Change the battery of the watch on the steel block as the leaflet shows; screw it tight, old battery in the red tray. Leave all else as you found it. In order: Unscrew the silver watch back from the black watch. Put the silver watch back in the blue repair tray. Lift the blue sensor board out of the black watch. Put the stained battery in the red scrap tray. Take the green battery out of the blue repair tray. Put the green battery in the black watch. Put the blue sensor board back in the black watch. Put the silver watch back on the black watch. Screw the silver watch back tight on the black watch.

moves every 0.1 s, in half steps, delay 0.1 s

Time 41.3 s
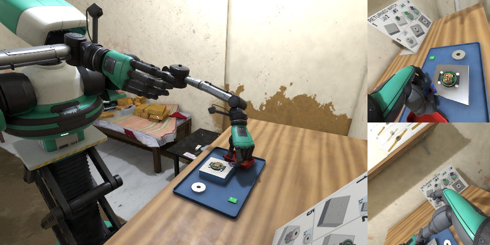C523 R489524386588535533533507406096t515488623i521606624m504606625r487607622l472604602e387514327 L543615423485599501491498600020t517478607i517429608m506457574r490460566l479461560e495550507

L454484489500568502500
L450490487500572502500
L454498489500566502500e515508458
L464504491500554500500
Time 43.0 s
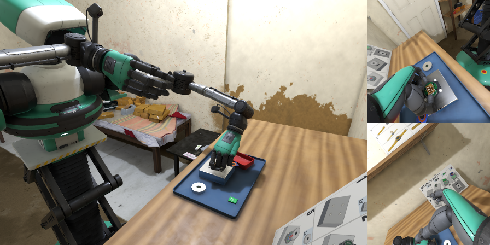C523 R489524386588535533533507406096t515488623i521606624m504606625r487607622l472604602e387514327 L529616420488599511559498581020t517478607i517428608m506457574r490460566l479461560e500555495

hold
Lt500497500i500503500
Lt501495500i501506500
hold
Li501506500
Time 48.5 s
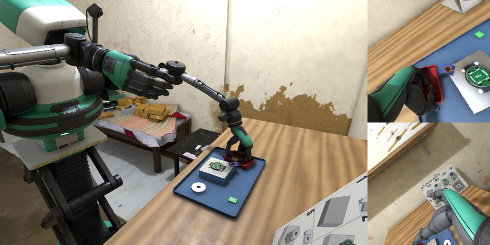C523 R489524386588535533533507406096t515488623i521606624m504606625r487607622l472604602e387514327 L550623441470595502419474552015t518475607i518435609m506456567r490459559l478459554e491547514

Lt499503500i499494499m500501504r500501503l500501502
Lt499501500m500501505r500501505l501501504
Lm500500505r500501505l501501503
Lt500499500m500500503r500500502l501501502
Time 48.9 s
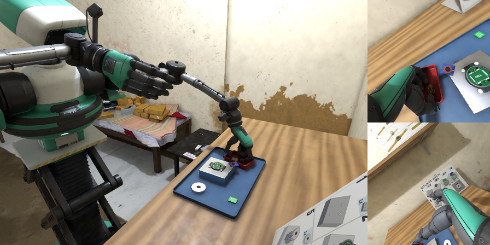C523 R489524386588535533533507406096t515488623i521606624m504606625r487607622l472604602e387514327 L550623441470595502419474552020t517478606i517429608m506457571r490460563l479460557e491547514

Lm500500502r500500502l500500502
hold
Ll500500501
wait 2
L500498500
L500494500
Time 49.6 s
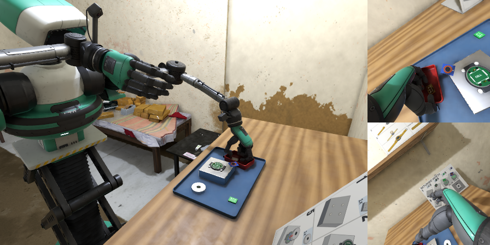C523 R489524386588535533533507406096t515488623i521606624m504606625r487607622l472604602e387514327 L550623441470595502419474552020t517477606i517429608m506457574r490460566l478461560e491547514

L500490500
L500486500
L498484498
L498482494500504500500
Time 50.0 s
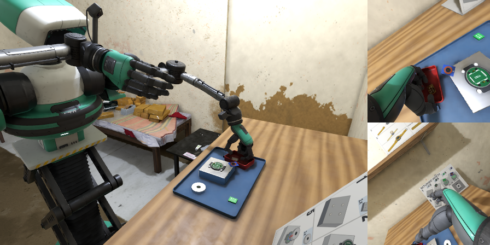C523 R489524386588535533533507406096t515488623i521606624m504606625r487607622l472604602e387514327 L550621441470596502419474552020t517477606i517429608m506457574r490460566l478461560e491547514

L495478478498518498500
L489476460496532496500
L482474437494550496500e519504473
L480476421494562494500
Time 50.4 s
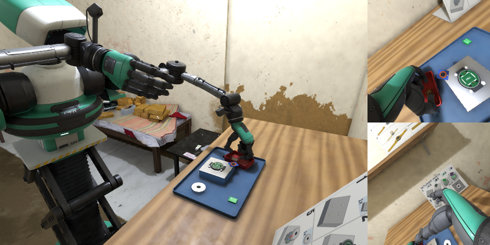C523 R489524386588535533533507406096t515488623i521606624m504606625r487607622l472604602e387514327 L548616433473596506431477568020t517477606i517429608m506457574r490460566l478461560e493547512

L478482411492570494500
L476494411490570494500
L474504411488572496500
L474510413488572498500
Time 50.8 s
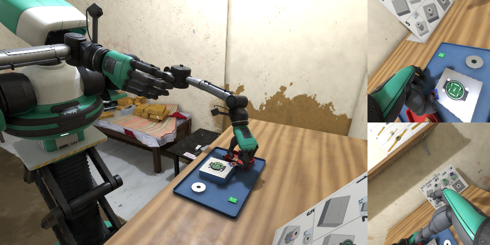C523 R489524386588535533532507406096t515488623i521606624m504606625r487607622l472604602e387514327 L544614415481598511472484595020t517477606i517429608m506457574r490460566l478461560e499552500

L476514413488572498500
L478516413488570498500
L476520413488570500500
L478520415490570502500e506518370
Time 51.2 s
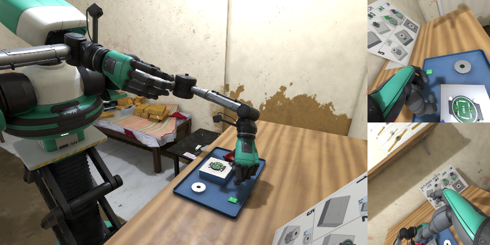C523 R489524386588535533532507406096t515488623i521606624m504606625r487607622l472604602e387514327 L539618398486598511521492597020t517477606i517429608m506457574r490460566l478461560e502559479

L480522425490562502500e498510370
L486520440492550502500
L489516464496530500500
L495510482498516500500
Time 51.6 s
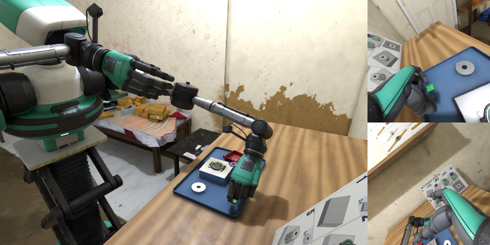C523 R489524386588535533532507406096t515488623i521606624m504606625r487607622l472604602e387514327 L536621385487599510553499585020t517477606i517429608m506457574r490460566l478461560e502560460

hold
hold
hold
hold
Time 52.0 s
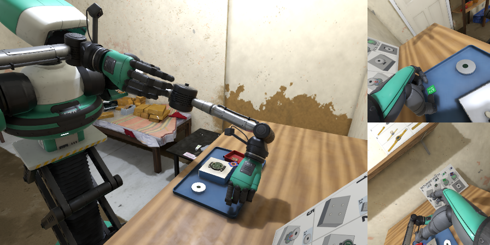C523 R489524386588535533533507406096t515488623i521606624m504606625r487607622l472604602e387514327 L536622384488599510556499583020t517477606i517429608m506457574r490460566l478461560e500560454

L500502500
L500508500
L500512500
L500512500502502498500
L500510500
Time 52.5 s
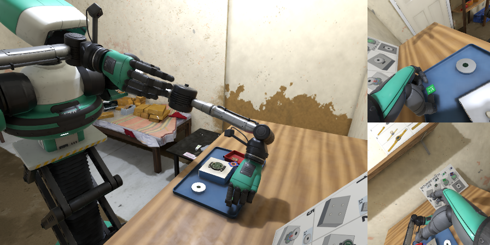C523 R489524386588535533533507406096t515488623i521606624m504606625r487607622l472604602e387514327 L536624384488599510556499583020t517477606i517429608m506457574r490460566l478461560e500561453

L498506498
L498504500
hold
hold
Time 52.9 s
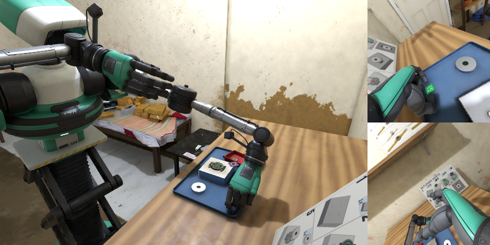C523 R489524386588535533533507406096t515488623i521606624m504606625r487607622l472604602e387514327 L536625384489599511557497582020t517477606i517429608m506457574r490460566l478461560e499561452

Lt500497500i500503500
Lt500495500i500505500
Li500505500
Li500505500
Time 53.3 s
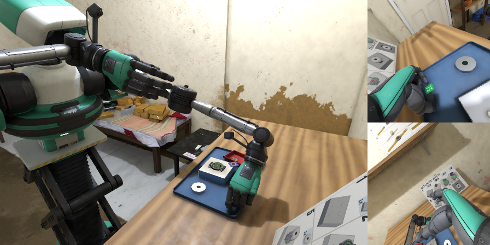C523 R489524386588535533533507406096t515488623i521606624m504606625r487607622l472604602e387514327 L536625384489599511557498582014t517473607i517433608m506457574r490460566l478461560e499561452

Li501505500
Lt501498500i501505500
Lt501497500i501505500
Lt500496500i500505500
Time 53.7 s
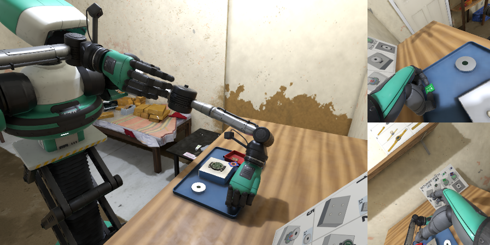C523 R489524386588535533533507406096t515488623i521606624m504606625r487607622l472604602e387514327 L536625384489599511557498582008t518471607i518439608m506457574r490460566l478461560e499561452

Lt500498500i500503500
Lt500499498i500502498m500500499r500500499l501500499
L500500500t500498498i501503498m500500497r500500497l501500497
L500498500t500496498i501504498
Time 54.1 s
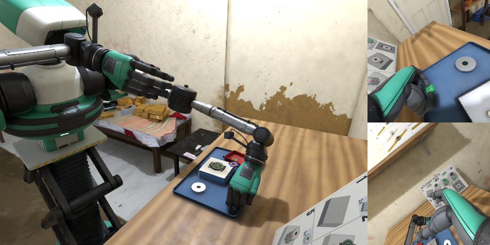C523 R489524386588535533533507406096t515488623i521606624m504606625r487607622l472604602e387514327 L536625384489599511557498582007t518470607i518439608m506457573r490460565l479461559e500561452

L500494500m500500497r500500497l500500497
L500488500m500500497r500500497
L500484500
L500482500m500500497r500499498l500499498
